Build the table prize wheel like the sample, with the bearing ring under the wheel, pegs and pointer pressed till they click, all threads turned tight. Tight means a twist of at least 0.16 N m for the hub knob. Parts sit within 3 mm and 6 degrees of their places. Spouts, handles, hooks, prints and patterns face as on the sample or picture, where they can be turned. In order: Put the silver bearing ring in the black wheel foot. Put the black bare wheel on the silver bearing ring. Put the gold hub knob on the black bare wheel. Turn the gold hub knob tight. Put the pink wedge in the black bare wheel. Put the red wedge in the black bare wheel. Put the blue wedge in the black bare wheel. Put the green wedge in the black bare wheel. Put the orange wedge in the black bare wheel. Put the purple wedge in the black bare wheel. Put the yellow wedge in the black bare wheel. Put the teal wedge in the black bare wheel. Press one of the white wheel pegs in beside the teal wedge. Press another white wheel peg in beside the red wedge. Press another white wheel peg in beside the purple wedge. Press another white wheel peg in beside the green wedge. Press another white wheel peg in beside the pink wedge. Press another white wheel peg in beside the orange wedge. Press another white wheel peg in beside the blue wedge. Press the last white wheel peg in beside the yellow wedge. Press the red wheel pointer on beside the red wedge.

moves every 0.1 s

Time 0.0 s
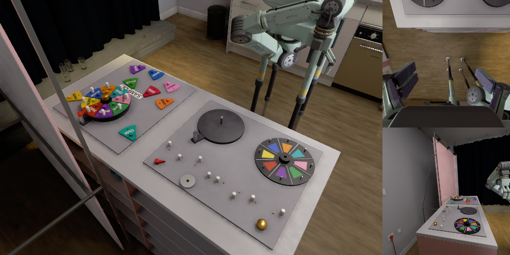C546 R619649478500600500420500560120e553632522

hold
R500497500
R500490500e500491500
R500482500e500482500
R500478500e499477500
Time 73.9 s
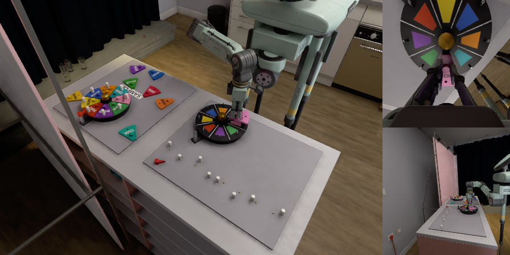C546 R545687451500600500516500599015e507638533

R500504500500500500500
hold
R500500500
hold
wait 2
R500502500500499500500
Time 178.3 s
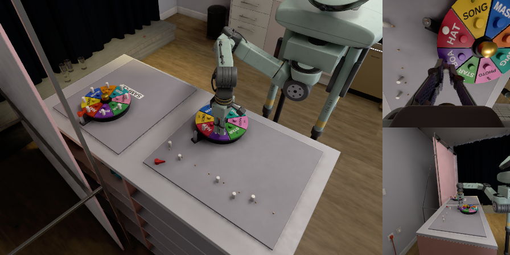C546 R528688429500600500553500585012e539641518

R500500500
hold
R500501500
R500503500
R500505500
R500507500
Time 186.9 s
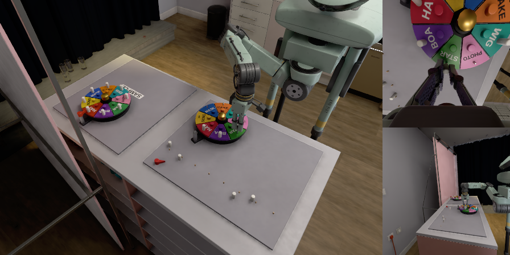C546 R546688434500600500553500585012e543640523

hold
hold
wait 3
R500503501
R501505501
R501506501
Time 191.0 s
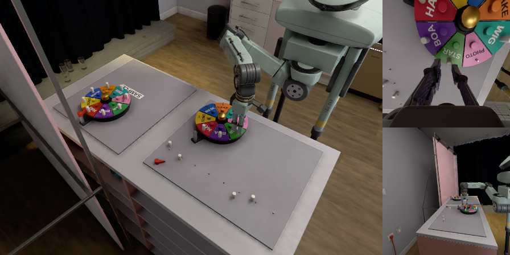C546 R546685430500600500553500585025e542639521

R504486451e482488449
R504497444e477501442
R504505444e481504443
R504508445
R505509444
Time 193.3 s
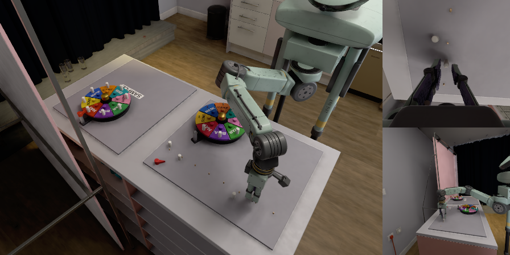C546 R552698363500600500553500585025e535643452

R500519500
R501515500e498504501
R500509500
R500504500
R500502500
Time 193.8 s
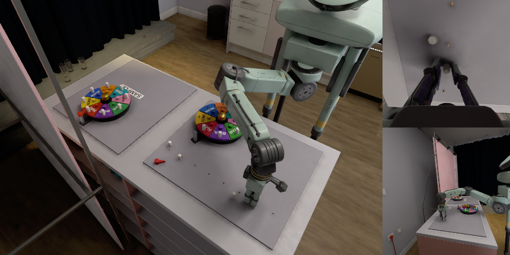C546 R552704363500600500553500585025e534645452

hold
R500500500500500500476
hold
hold
hold
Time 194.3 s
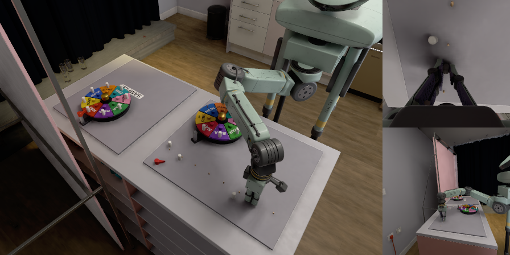C546 R552704363500600500553500585012e534645452

hold
hold
hold
hold
R500496504
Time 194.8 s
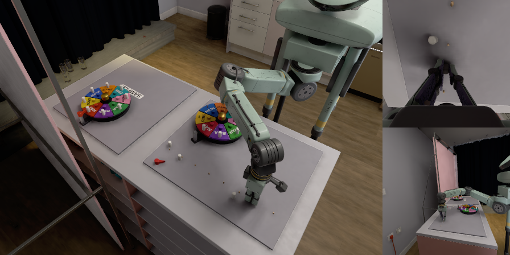C546 R552704363500600500553500585011e534645452

R501488509
R501482521
R501482536
R502484546
R503487550e492503544
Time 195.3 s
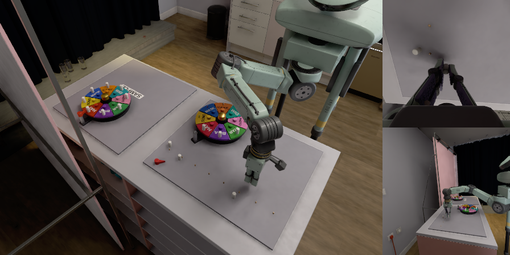C546 R553696380499600499553501585011e532641466

R503488551e493507545
R503489552e497504547
R503489551e502499547
R503489552e505499549
R502489551e507500549
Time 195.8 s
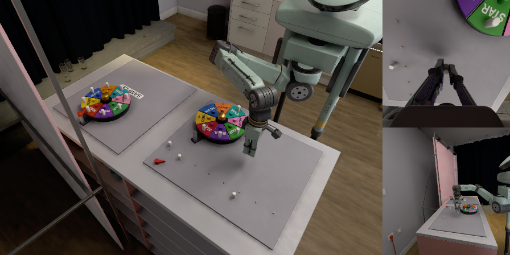C546 R554690407499600499553501585011e531642491

R502489551e513495551
R503489552e517495552
R503489553
R503490552
R503492551
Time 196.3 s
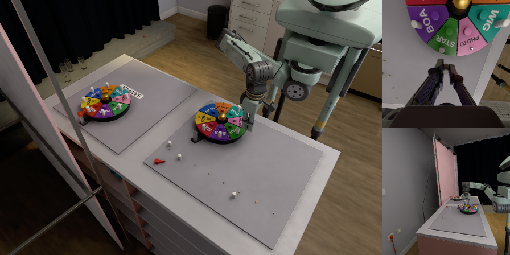C546 R555684434499600499553501585011e539643518

R502495547e525507545
R502500539e527502540
R501507528e526495531
R501513517e520495521
R500512507
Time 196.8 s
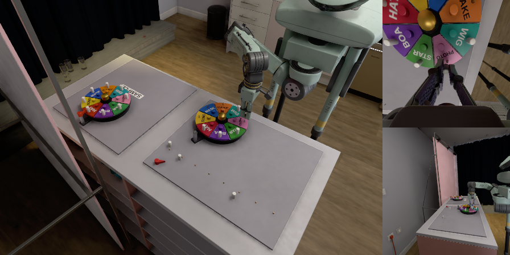C546 R556687450500600500553500585011e551644537

R500507502
hold
hold
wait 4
R500502501
R500504502
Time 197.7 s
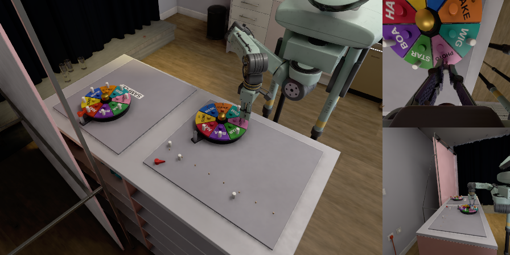C546 R556688450500600500553500585011e552645538

R500506502
R500507501
R500507500
R500507500
hold
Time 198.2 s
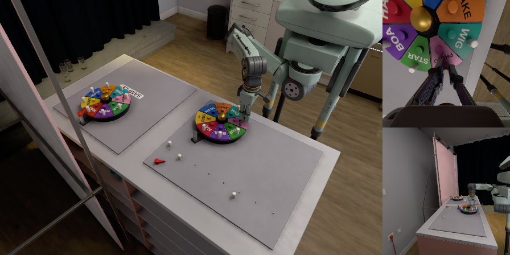C546 R556691450500600500553500585011e552647539

hold
hold
R500506500
R500510500
R500513500
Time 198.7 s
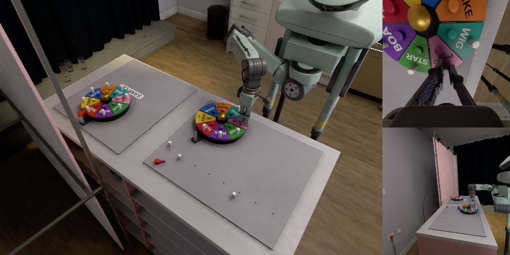C546 R556693450500600500553500585011e551648539

R500514500
R500513500
R500512500
hold
hold
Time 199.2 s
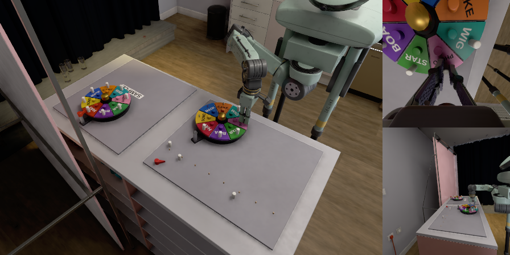C546 R556694450499600499553501585011e551648539

R500503500
R500495500
R500494500
hold
hold
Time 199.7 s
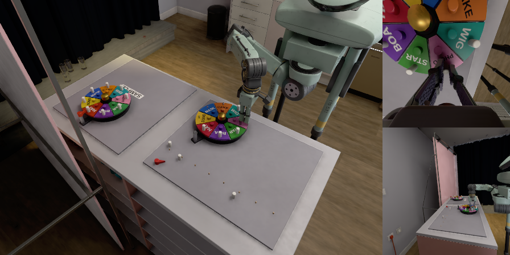C546 R556693450500600500553500585011e551648539

R500499500
R500499500500500500513
hold
R500499500
hold
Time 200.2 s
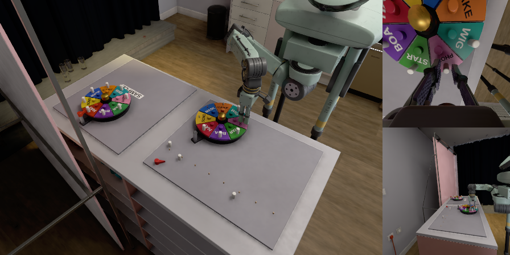C546 R556692450500600500553500585024e551648539

R500498500
R500490498
R498481494
R495476480e492478480
R491478465
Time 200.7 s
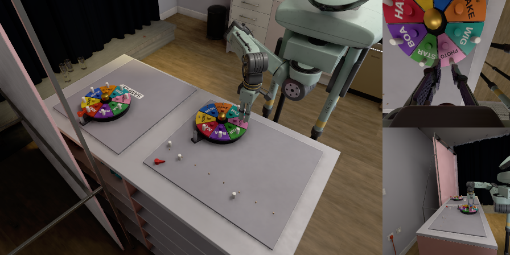C546 R554684445500600500553500585024e550643535

R489489455
R487498450
R487504449e474497450
R487506449e472508448
R487507450
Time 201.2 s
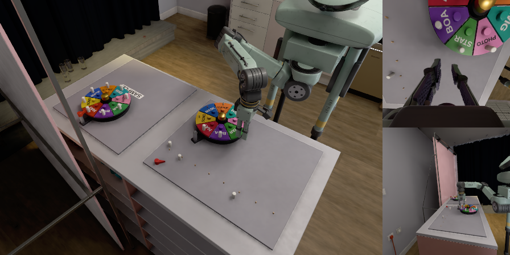C546 R548684418501600501553499585024e537637509

R488507449
R488507448
R487508449
R486508448
R487508449e498503453
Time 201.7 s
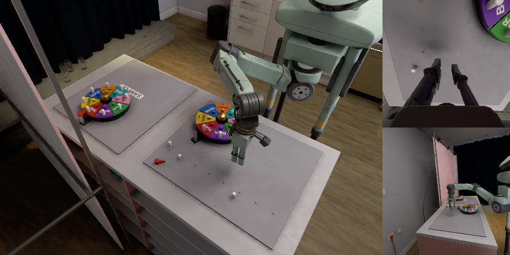C546 R542687391501600501553499585024e532639482

R487508449e501503453
R487508450e502506454
R489509457e502508460
R491511465e503509468
R494513476e502509480
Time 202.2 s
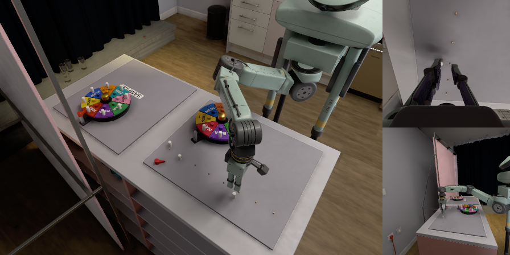C546 R537692369501600501553499585024e533642459

R496514486e500508489
R498510494
hold
hold
hold
R499500500
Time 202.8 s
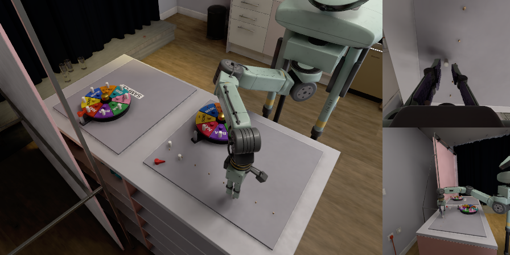C546 R536695366500600500553500585024e533644456

hold
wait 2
R500506500
R500512500
R500517500
R500518500
